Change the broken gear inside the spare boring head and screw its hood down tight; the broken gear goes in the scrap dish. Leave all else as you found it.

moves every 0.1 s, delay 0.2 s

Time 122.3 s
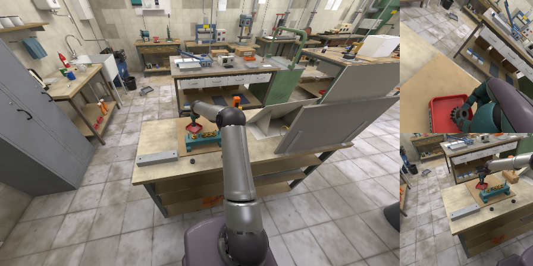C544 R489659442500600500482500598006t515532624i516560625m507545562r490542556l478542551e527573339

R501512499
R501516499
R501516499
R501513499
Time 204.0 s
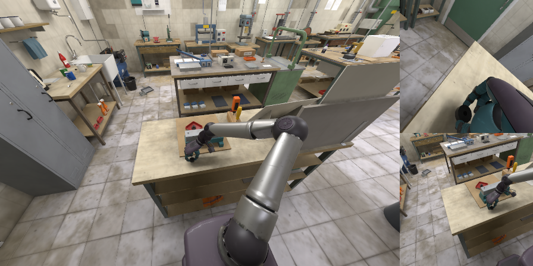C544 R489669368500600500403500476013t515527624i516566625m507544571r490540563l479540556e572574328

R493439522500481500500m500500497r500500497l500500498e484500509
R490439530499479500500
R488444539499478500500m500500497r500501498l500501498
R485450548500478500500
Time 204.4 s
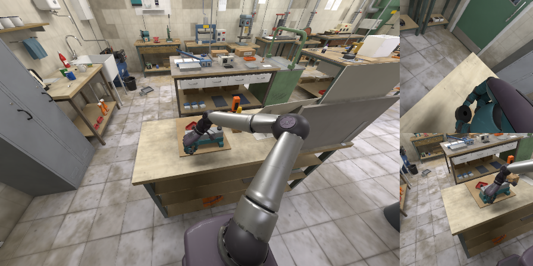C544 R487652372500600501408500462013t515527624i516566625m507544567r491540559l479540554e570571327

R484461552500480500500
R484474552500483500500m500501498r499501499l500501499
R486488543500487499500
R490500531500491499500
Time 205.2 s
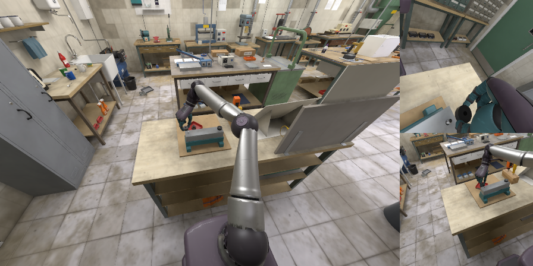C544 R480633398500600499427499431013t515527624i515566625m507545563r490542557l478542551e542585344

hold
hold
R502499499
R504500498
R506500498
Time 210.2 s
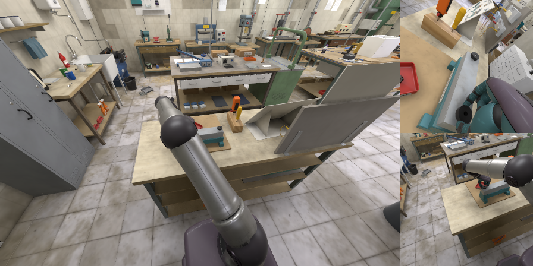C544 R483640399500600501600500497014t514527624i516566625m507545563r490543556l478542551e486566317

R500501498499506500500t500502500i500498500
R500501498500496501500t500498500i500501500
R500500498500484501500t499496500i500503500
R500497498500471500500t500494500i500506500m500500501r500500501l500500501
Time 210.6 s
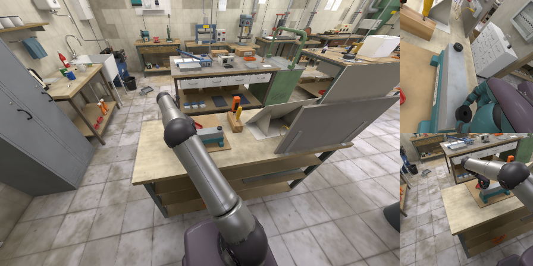C544 R483640399500600500596500471014t515526624i515566625m507545563r490543556l478542551e486573323

R500495499500454500500t500494500i500507500m500499506r500498504l501498503
R501493499500440500500t501496500m500498507r500499504l501498505
R501493499500430500500i500502500m500499507r500498507l500499503
R501494498500426500500m500500506l500499502
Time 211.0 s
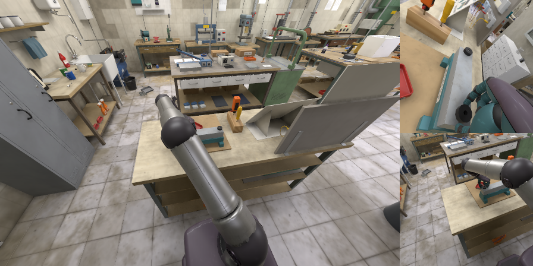C544 R483640399500600500600500497022t514521624i515572626m507544564r490542557l478541552e486566316

R500495498501425500500r500500503l500500502
R500496497501426500500r500500502
R500496497501429500500m500500501r500500502l500500502
R500497498501433500500l500500502
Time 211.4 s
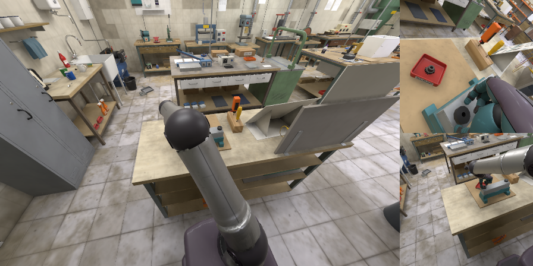C544 R483638399500600499573501569025t515519624i515574625m507543573r490540564l478539556e495550303

R501497499502439501500
R501497500502446501500r500500501
R502496500502450501500l501500501
R502496500501452501500
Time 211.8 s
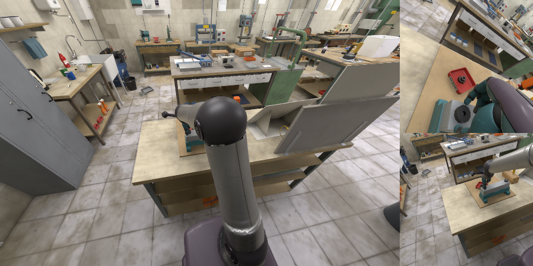C544 R483638399501600498505502600025t515519624i515574625m507543574r490540565l478540558e513542301

R502497500501451501500
R502497501501451502500e577527536
R501497501500445502500
R502496501500438502500
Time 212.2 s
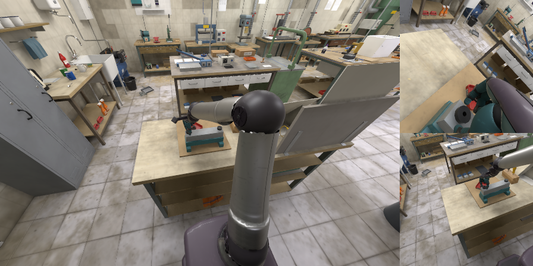C544 R483638399502600499452502587025t515519624i515574625m507543574r490540566l479540559e533543308

R502497501500431502500
R503498501500427503500
R503501500499425502500m500500501
R503503500499425502500
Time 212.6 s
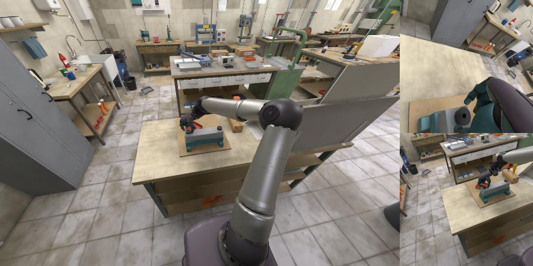C544 R482638398502600500408502540025t515519624i515574625m507543574r490540566l479540559e555557322

R503504499499433501500
R502505498498445501500t500501500i500499500
R502504498498460500500t500505500i500495500
R502502498499474500500
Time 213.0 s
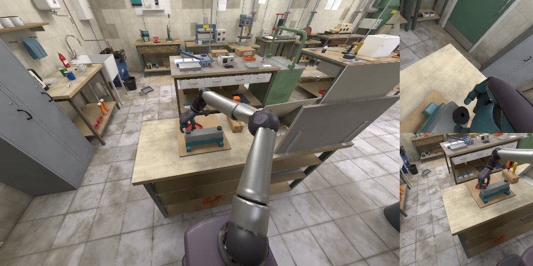C544 R482639399500600502408501460025t515519624i515574626m507543574r490540566l479540559e553578338

R502500499499486499500i500495500
Rt500504500i500495500
Ri500495500
R501500499500499500500t500499500i500495500
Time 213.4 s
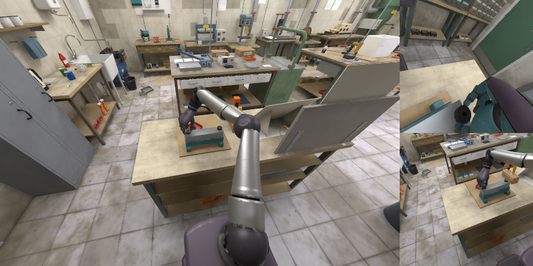C544 R483640398500600501428500430018t515523624i515570626m507543575r490540566l479540559e545585344

Rt500501500i500498500
Rt500507499i500493498m500500498r500500499l500500499
Rt501514497i502488496m500500497r500500497l500500497
R501500499500503500500t501515496i502486495m500500497
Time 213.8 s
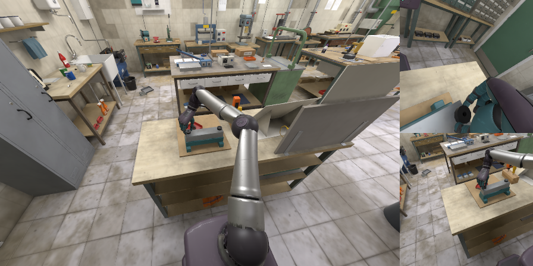C544 R483640398500600500430500428017t515523624i515567626m507543575r490540566l479540559e543586345

R501499499500508500500t501516496i502486496m500500497r500500497
R501499499500517500500m500500497r500500497l500500498
R501499499500528500500m500500497l501501498
R500499499500545500500i502486496m500500497r500500497l501501498
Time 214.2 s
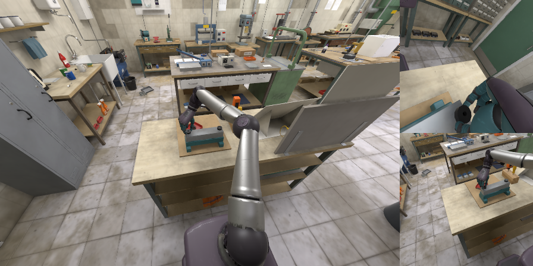C544 R483640398500600500427500432014t515525624i515565625m507543571r490540563l479540556e544585344

R500499499500559501500m500500497r500500497l500501498e543460465
R501499499501569501500
R501499499501573501500m500500497r499501497l500500498
R501500499501575501500
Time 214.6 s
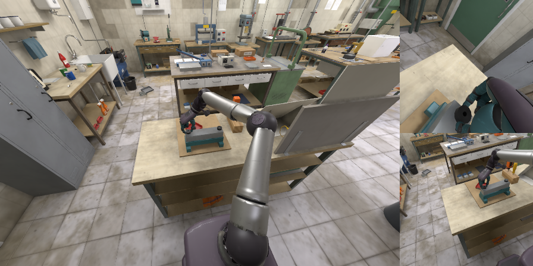C544 R482640399501600500403501475014t514525624i516565625m507543567r491540559l479541554e554577338

R501500499501573501500m500501497l500501498
R501500499501566501500
R501500499501558501500t505515497r500501499
R502500499501552500500
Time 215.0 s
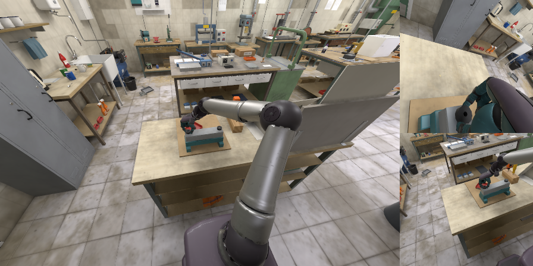C544 R482640399501600499416501554014t513526624i516565625m507544564r490541557l478541552e554557322

R502499499501549500500e428475466
R501499499501547500500m500501499r500502499
R501499499501546500500
R501499499500549499500e434500478
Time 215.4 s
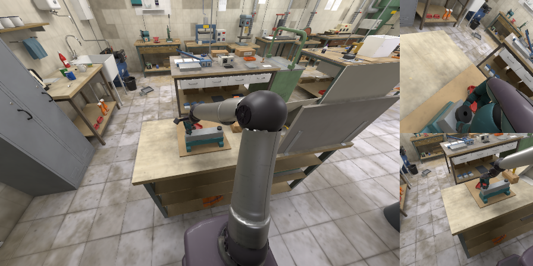C544 R483640399500600499460501592014t514526624i515566625m507544563r490542556l478542551e533544309

R501499499500554499500
R501499499501560498500
R501499499501567498500
R501499499501571498500
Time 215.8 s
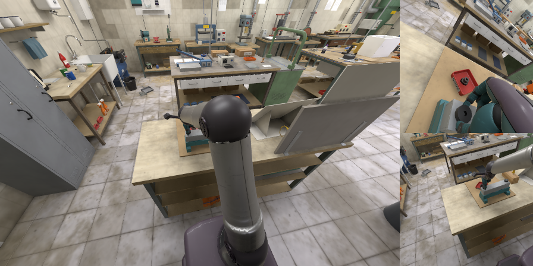C544 R483640399498600499515502599014t514526624i515566625m507545562r490543556l478542551e513542302

R501499499500574498500
R501499498500575498500
R500499498500575498500
R500499497499570498500
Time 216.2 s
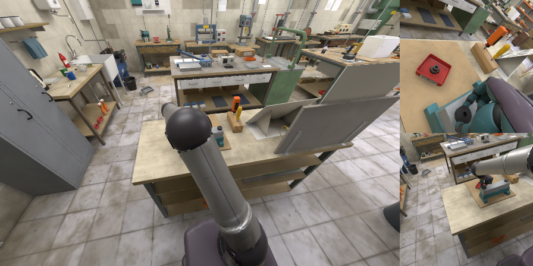C544 R484640400498600500580501559015t514525625i516565625m507545562r490543556l478542551e495550304

R500500497499559499500
R500499497499544499500t506515496
R500499498499529500500
R500499498499516500500t504510498i501492498
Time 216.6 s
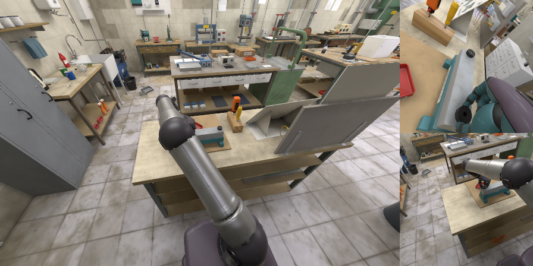C544 R484640399500600501599501489015t513525624i515565625m507545562r490543556l478542551e485566316

R500499498499505500500t500502500i500499500
R500499499499494500500t499498500i500502500
R500497499499483500500t499496500i500503500
R500496499500469500500t500493500i500507500m500499502r500499501l500499501
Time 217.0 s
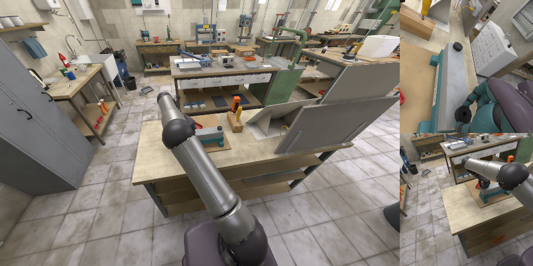C544 R484640399500600501596500471016t514524625i515566625m507545562r490543556l478542551e485572321

R500494499500452500500i500508500m500499506r500499502
R501494499500438500500t501498500i500505500m499500507r500498506l501498505
R501494498500429499500m499500506r500499504l500499503
R500495498501426499500t501501500m500500506r500498507l500499503
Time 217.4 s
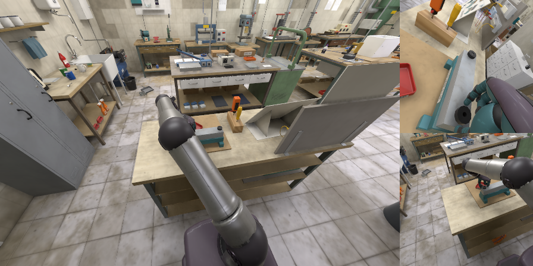C544 R484639399499600500600501507026t514518625i515574625m507544566r490542557l478541552e485566315

R499495498501425499500m500499505r500499505l500499504
R499496498501426500500
R499497498501429500500r500500502l501500503
R500497498501434500500
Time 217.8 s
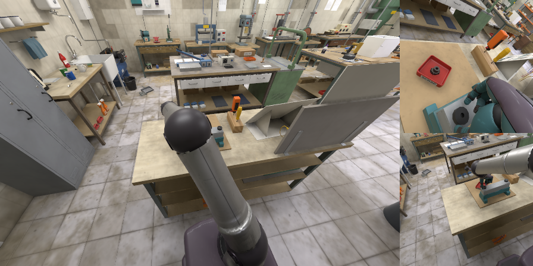C544 R484638400500600499564501577025t515519625i515574625m506544573r490540565l478539557e494550302

R500497499501440500500
R501497499501447501500l500500501
R501497500501451501500
R501497500501453501500
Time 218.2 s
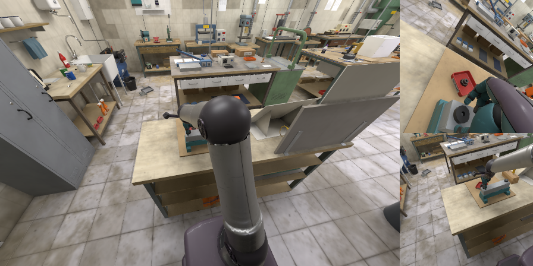C544 R483638399501600498496502600025t515519625i515574625m506544574r490540566l479539559e512542300

R501497500501452501500
R501497500501451502500e575525536
R501498500500445502500
R501498500500438502500
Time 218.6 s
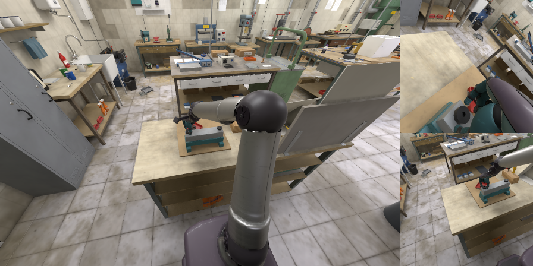C544 R483638399502600499446502584025t515519625i515574625m506544574r490540566l479539560e532543307

R502498500500431502500
R502499500500427503500
R503501500500425502500
R503503500499425502500
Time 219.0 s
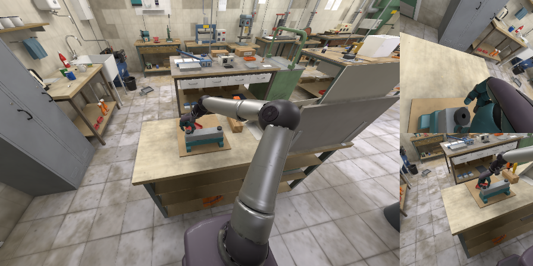C544 R482639399502600500405502530025t515519625i515574625m506544574r490540566l479539560e553556321

R503504499499432501500
R502505498498444501500t501502500i500499500
R502504498498460500500t501506500i500495500
R502503498499474500500t500506500
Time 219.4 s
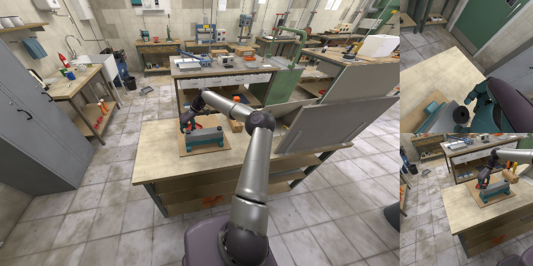C544 R482639399500600502412501453025t515519625i515574625m506544574r490540566l479539560e553577338

R502501498499486499500t500505500i500495500
Rt499500500i500495500
Rt500499500i500495500
R501500499500499500500i500495500
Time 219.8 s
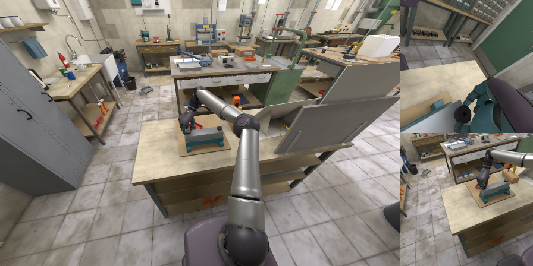C544 R483640398500600501429500430018t515524625i515569626m506544574r490540566l479539560e544584344

Rt500503499i500498499
Rt500509498i500494498m500500499r500500499l500500499
Rm500500497r500500497l501500497
R500499499500503500500
R500499499500508500500t501507499i501494499m500500497r500500497
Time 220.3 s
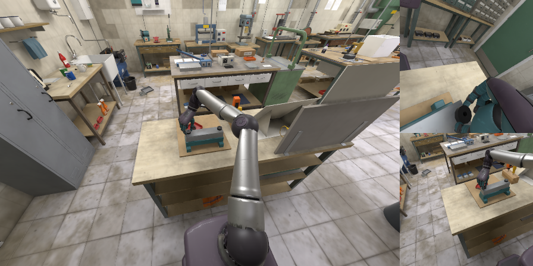C544 R483641398500600500430500429016t515524624i515567625m506544573r490540566l479539559e543585344

R500499499500517500500m500500497r500500497l500500498
R500499499500528500500m500500497l500500498
R500499499500545500500m500500497r500500497l500500498
R500499499500559500500
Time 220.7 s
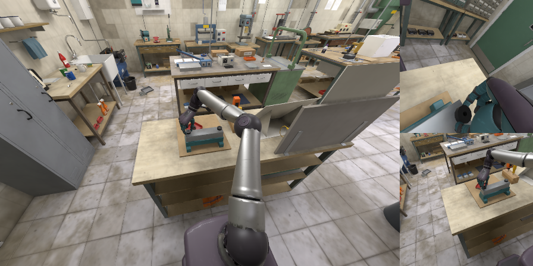C544 R483641399500600500423500437016t515524624i516567625m506544569r490540562l479539556e545584343

R501499499500569501500m500500497r500501498l500501498e534449455
R501499499501573501500i500494498m500501498
R501500499501575501500t501510498i501492498m500501498r500501498
R501500499501573501500t501511498i501491498m500501498l500501498
